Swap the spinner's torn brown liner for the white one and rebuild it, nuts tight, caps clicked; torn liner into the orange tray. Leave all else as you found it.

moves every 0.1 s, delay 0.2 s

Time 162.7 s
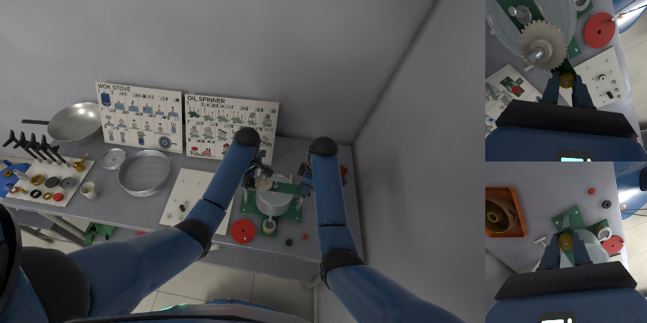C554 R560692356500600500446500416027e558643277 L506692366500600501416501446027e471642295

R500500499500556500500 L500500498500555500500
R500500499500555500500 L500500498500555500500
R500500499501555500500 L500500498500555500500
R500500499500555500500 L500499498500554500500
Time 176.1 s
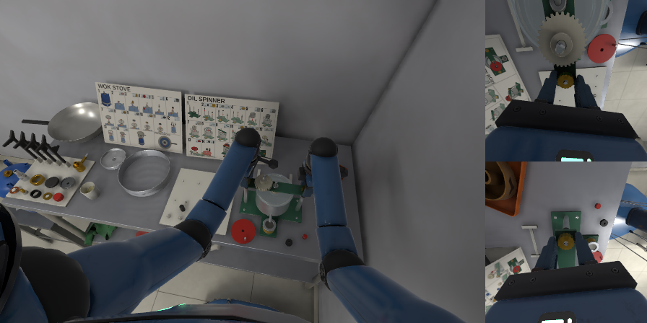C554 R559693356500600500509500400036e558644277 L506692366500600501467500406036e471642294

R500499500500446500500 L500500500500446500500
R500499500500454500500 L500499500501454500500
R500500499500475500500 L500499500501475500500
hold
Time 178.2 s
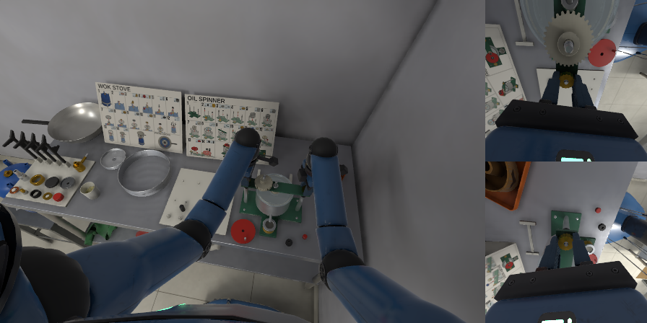C554 R560693356500600500500500400027e558644277 L506692366500600501458501409027e471642294

R499500500500554500500 L500500499499555500500
R499500500500554500500 L500500498499555500500
R499500500500555500500 L500500498499555500500
R500500500500555500500 L500500498499554500500
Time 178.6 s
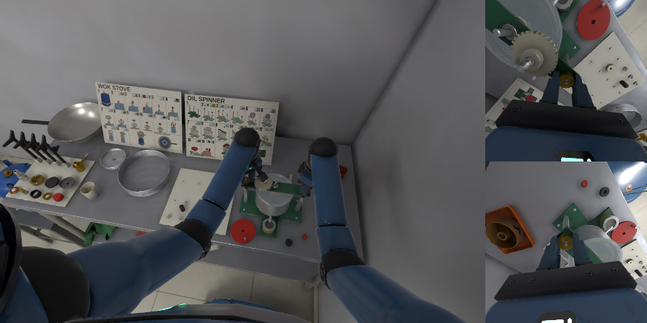C554 R559693356500600500425500434027e558643277 L505692366500600501404501471027e470642294

R500500500500554500500 L500500498499555501500
R499500500500554500500 L500500498500555501500
R499500500500555500500 L500500498500555501500
R499500500500555500500 L500500498500555501500
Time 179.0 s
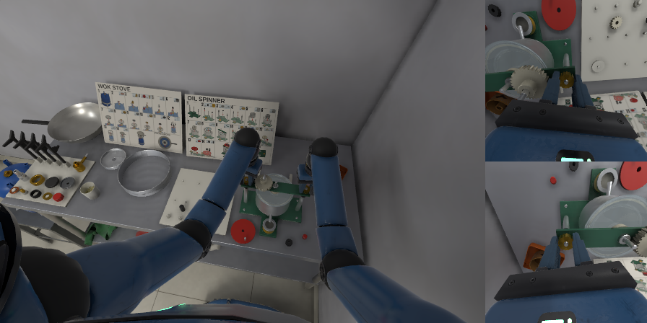C554 R560693356500600500401500512027e558643277 L506693366501600501415500553027e471642294

R499500500500555500500 L500500499500554501500
R499500500500555500500 L499500499500554501500
R499500500500554500500 L499500499500555501500
R499500500500554500500 L499500499500555501500
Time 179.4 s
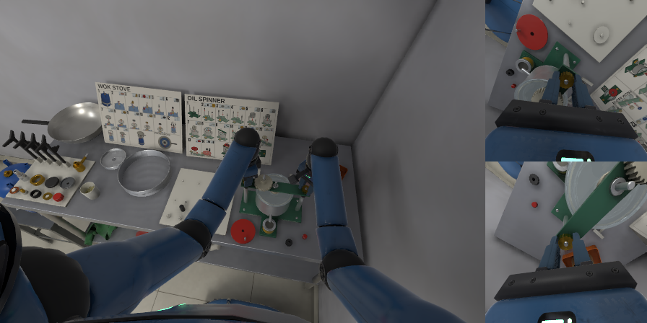C554 R559693356500600500444500583027e558643277 L506693366501600500483500599027e470642295

R499500500500555500500 L499500499500555501500
R499500500500555500500 L499500499500554500500
R499500500500555500500 L500500499500554500500
R499500500500555500500 L500500499500555500500
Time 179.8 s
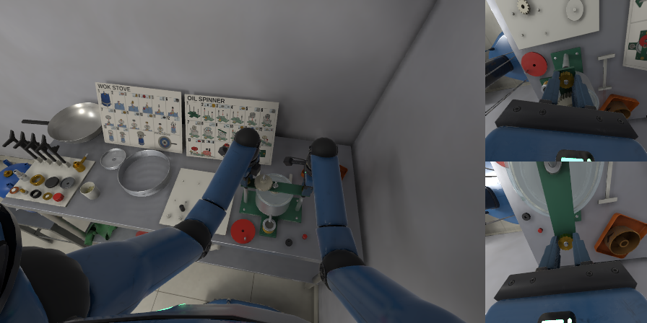C554 R559693356500600500524500597027e558644277 L506693366500600500563500578027e470642295

R499500500500554500500 L500500499500555500500
R499500500500545500500 L500500499500546500500
R499500500500524500500 L500500499500525500500
R499499500500507500500
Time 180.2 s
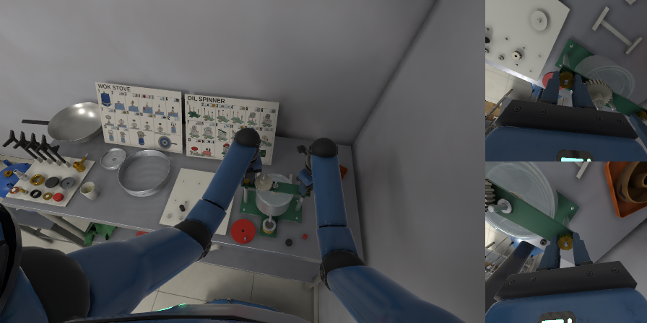C554 R560693356500600500588500548027e558644277 L506693366500600500600500507027e471642295

hold
hold
R499499500500500500510 L500500500500500500510
R499499500500500500509 L500500500500500500509
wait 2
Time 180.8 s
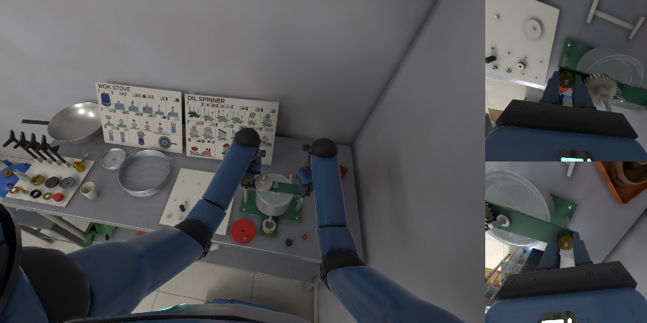C554 R559693356500600500593500536027e558644277 L506693366500600500600500493027e470642295

R500500500
hold
R500500499500491500500 L500499500500491500500
R500499499500469500500 L500499499500469500500
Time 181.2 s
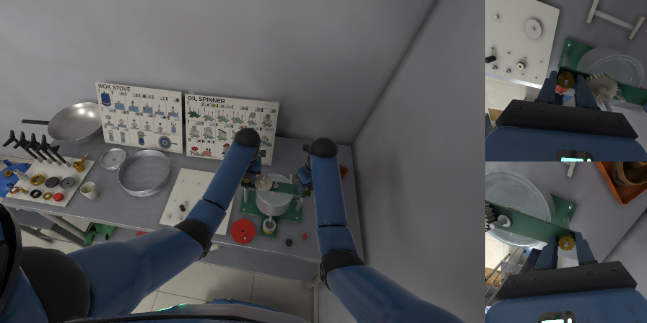C554 R559693356500600500593500536036e558644277 L506693366500600500600500493036e471642294

R500499500500452500500 L500499499500452500500
R500500500500446500500 L500500500500446500500
R500500500500445500500 L500500500500445500500
R500500500500445500500 L500500500500445500500
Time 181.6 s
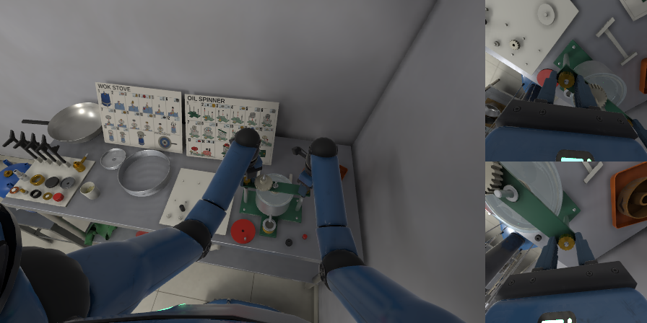C554 R559693356500600500563500578036e558644277 L506693366500600500590500544036e471642294

R500499500500446500500 L500499500500446500500
R500499499500446500500 L500499500500445500500
R500500499500445500500 L500500499500445500500
R500500500500445500500 L500500499500446500500
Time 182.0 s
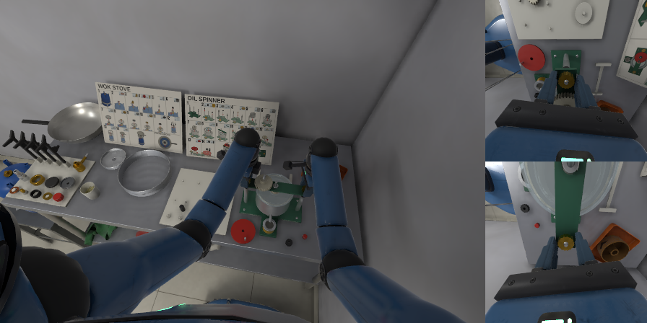C554 R559693356500600500483500599036e558644277 L506693366500600500526499597036e471642294

R500500500500446500500 L500500500500446500500
R500500500500445500500 L500500500500445500500
R500500500500445500500 L500500500500445500500
R500499500500446500500 L500499500500445500500
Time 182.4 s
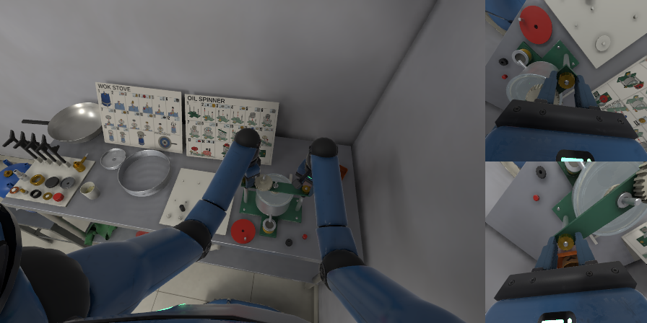C554 R559693356500600500415500553036e558644277 L506693366500600501445500584036e471642294

R500499500500446499500 L500499500500445500500
R500499500500445499500 L499500500500445500500
R500500499500445500500 L499500499500446500500
R500500499500445500500 L500499500500446500500
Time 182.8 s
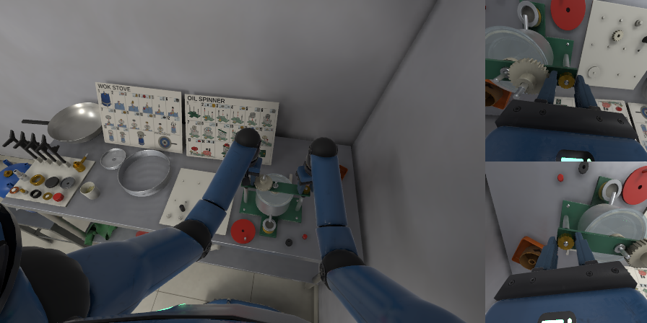C554 R559693356500600500404500472036e558643277 L506693366500600501401500514036e471642294

R500500500500445500500 L500499500500446500500
R500500500500445500500 L500500500500445500500
R500500500500446500500 L500500500500445500500
R500499500500446500500 L500499500501445500500
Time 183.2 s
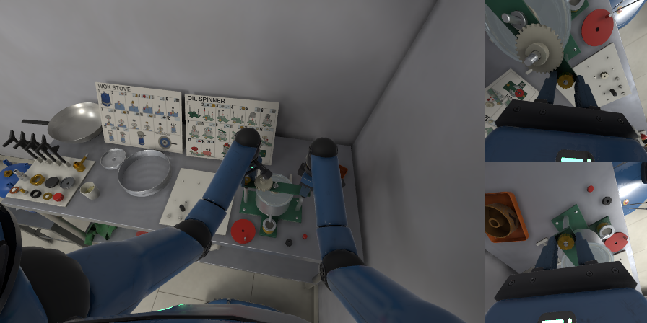C554 R559693356500600500458500409036e558644277 L506693366500600500424500435036e471642295

R500499500500445500500 L500499499501446500500
R500499499500445500500 L500500499500446500500
R500500499500446500500 L500500500500445500500
R500500500500446500500 L500500500500445500500
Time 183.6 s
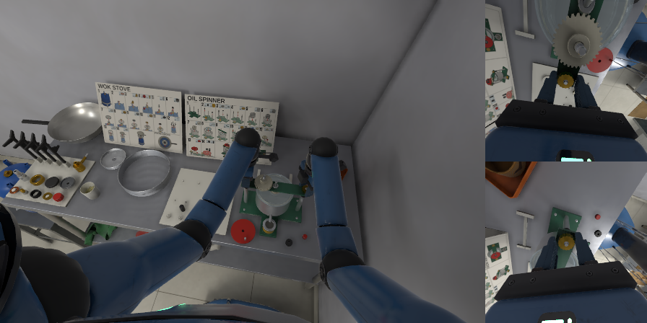C554 R559693356500600500540500408036e558643277 L506693366500600500498500400036e471642294

R500500500500454500500 L500500500501454500500
R499500500500475500500 L500500500501476500500
L500499500500494500500
R500499500
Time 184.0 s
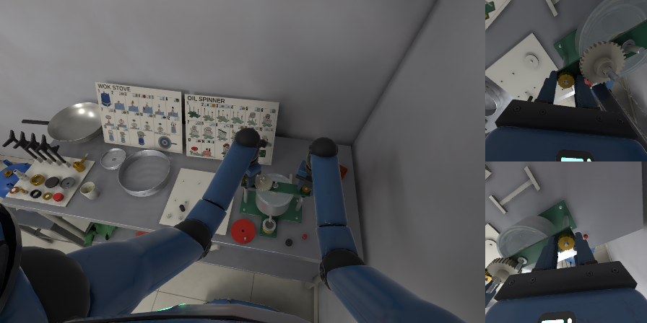C554 R559693356500600500591500458036e558643277 L506693366500600501565501424036e471642294

L500500500500500500500
hold
hold
R500500500500500500464 L500499499500500500464
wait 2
L500500500
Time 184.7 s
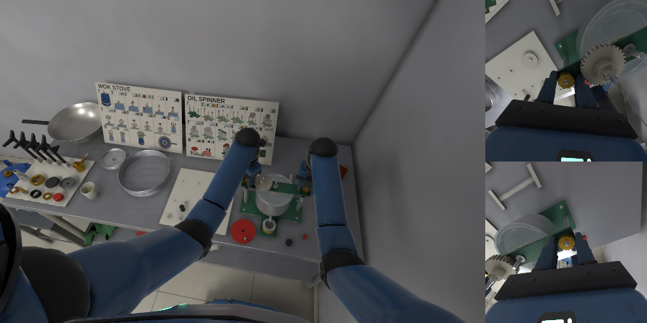C554 R559693356500600500592500460036e558643277 L506693366500600500566500425036e471642294

hold
hold
R499499500501509500500 L500500499500509500500
R499500500501530500500 L500500499500531500500
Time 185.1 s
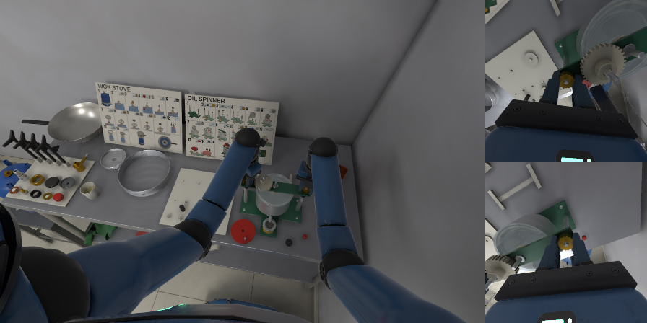C554 R560693356500600500591500460027e558643277 L505693366500600500566501425027e471642295

R499500500500548500500 L501501499500548500500
R499500500500554500500 L501501499499554500500
R499500500501555500500 L501501499499555500500
R499500500501555500500 L501501499499555500500
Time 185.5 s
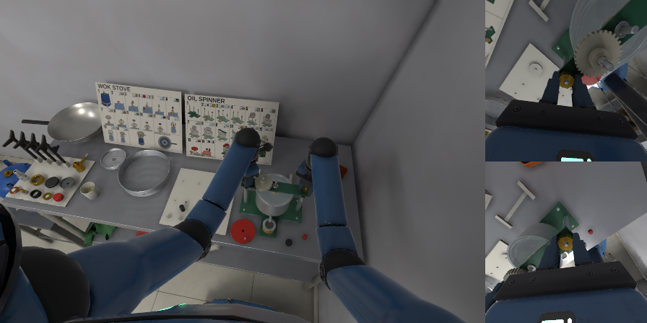C554 R560693356500600500567500426027e558643277 L505693366500600501531501405027e471642294

R499500500500555500500 L501501499499556500500
R499500500500555500500 L501501499499556500500
R499500500500556500500 L500501499499555500500
R499500500500556500500 L500501498499555500500
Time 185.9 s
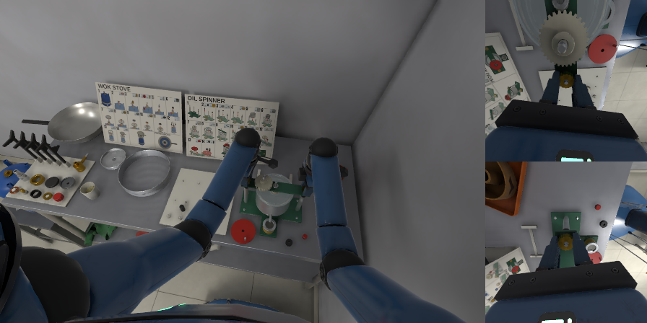C554 R560693356500600500490500400027e558643277 L506693366500600501449501414027e471642294

R499500500500555500500 L500501498499555500500
R499500500500555500500 L500501498499555500500
R499500500500555500500 L500501498499555501500
R499500500500555500500 L500501498499555501500
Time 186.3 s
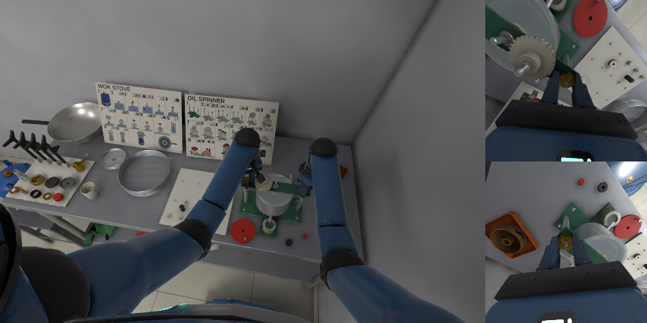C554 R560693356500600500419500442027e558643277 L506693366500600501402501481027e470642294

R499500500500555500500 L500501498499555501500
R499500500500555500500 L500501498499555501500
R499500500500555500500 L500501498500555501500
R500500500500555500500 L499501498500555501500
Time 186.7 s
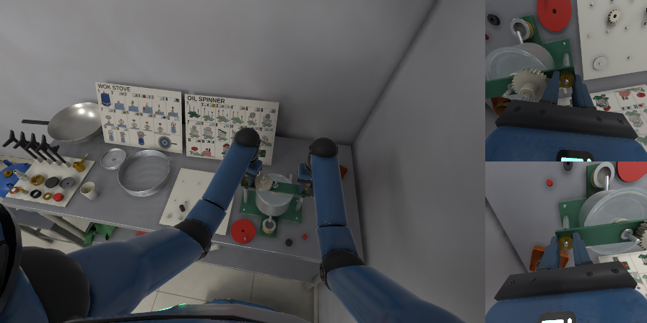C554 R559693356500600500403500523027e558644277 L506693366501600501421500561027e470642295

R500500500500555500500 L499501499500555501500
R500500500500555500500 L499501499500555501500
R500500500500555500500 L499501499500555501500
R500500500500555500500 L499501499500555501500
